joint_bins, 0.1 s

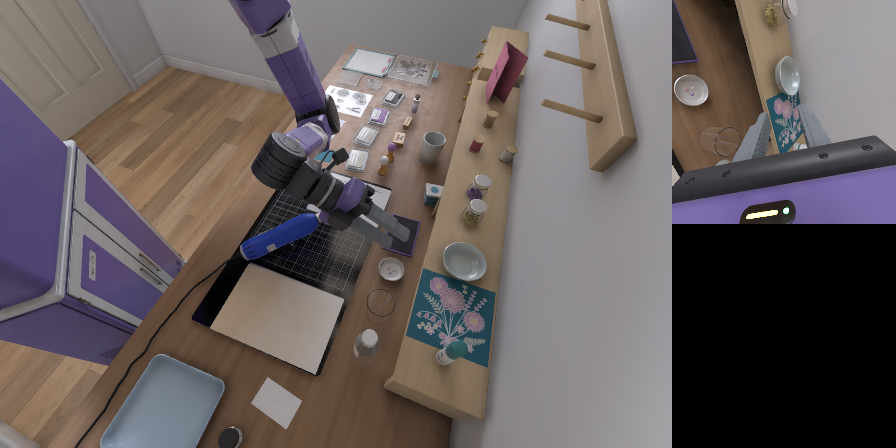R joints -11 22 123 135 -142 100 30, 442 -417 262, 64 -57 -51, 38 -34 86, 40. Torso joints 554. Camera 220 -649 768, 21 51 -84, 92 -39 0

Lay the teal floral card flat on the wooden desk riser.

done
